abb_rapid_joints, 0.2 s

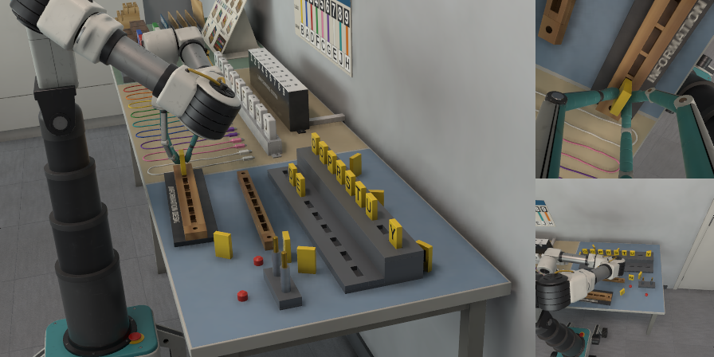R joints 52 29 -81 127 -127 99 96, 269 -7 73, 6 3 -100, -100 8 -6, 7, tips 0 -15 199, 5 5 197, -5 5 198. Torso joints 443. Base. Camera 102 -1774 813, 19 89 -42, 97 -24 -6
MoveAbsJ [52.5,29.4,-81.4,127.5,-126.8,99.4,96.0], vmax, fine, tool0;
g_MoveTo 6.6;
Set_thumb [0.0,-14.6,198.9];
Set_index [4.9,5.5,197.3];
Set_middle [-4.6,5.5,198.0];
Set_torso [443.1];
Set_base [0.0,0.0,0.0];

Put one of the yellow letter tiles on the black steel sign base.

MoveAbsJ [51.9,29.8,-81.8,127.0,-127.6,98.4,95.5], vmax, fine, tool0;
g_MoveTo 0.2;
Set_thumb [0.0,-1.6,194.5];
Set_index [-3.7,-1.7,193.3];
Set_middle [5.2,-2.8,193.0];
Set_base [-0.1,-0.1,0.0];
